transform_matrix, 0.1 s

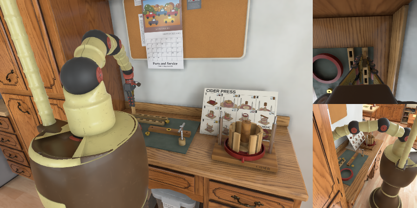R 715 413 119, 0 0 -100, 99 15 0, 11. Base. Camera -343 -541 699, 76 52 -39, 53 -84 -9
matrix: -0.147 0.989 -0.004 0.715 0.989 0.147 0.002 0.413 0.002 -0.003 -1.000 0.119; gripper: 0.011
base: 0.000 0.000 0.000

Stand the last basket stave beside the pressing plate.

matrix: -0.147 0.989 -0.005 0.716 0.989 0.147 0.000 0.413 0.001 -0.005 -1.000 0.128; gripper: 0.007
